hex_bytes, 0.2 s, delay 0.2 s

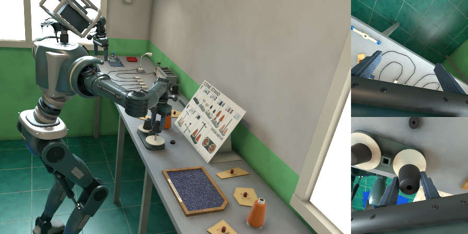R 11 744 1492, -2 100 -1, 78 1 -63, 43. L -379 613 2085, 6 100 5, -64 0 77, 110. Base. Camera 861, 6 42 91, 99 -13 0

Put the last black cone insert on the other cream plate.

8017FE853800800800B33800800800800800800000800800800
